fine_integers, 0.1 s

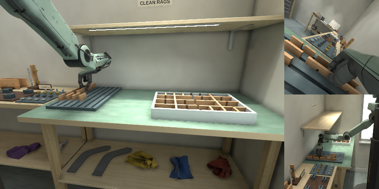R 243 648 53, -17 10 -98, -85 50 20, 4, tips 19 44 148, 31 66 150, 7 67 150, -13 45 71. Base. Camera 255 -464 295, 35 89 -28, 93 -37 -2
24330,64772,5279,15069,-26328,-2600,351,1924,4388,14845,3075,6634,15001,733,6665,14972,-1287,4522,7113,0,0,0

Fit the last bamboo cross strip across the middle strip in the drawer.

24327,64784,5430,15070,-26323,-2605,0,2158,6343,14102,2870,5641,14610,727,5803,14529,-1289,4510,7108,-2,0,-2
